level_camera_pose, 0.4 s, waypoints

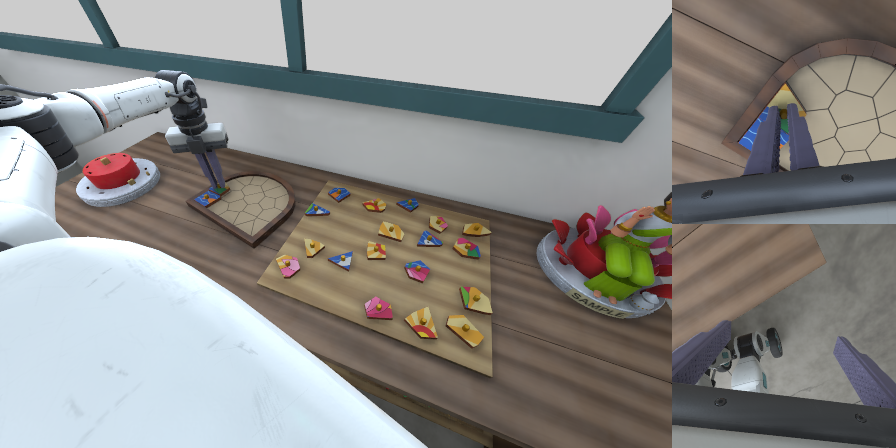R 443 310 -89, 0 100 0, 49 0 -87, 128. L -346 450 584, 0 100 0, 98 0 21, 10. Base. Head 36 47. Camera 495, 0 73 68, 100 0 0
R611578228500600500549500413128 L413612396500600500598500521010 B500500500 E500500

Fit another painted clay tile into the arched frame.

L413614396500600500598500521006
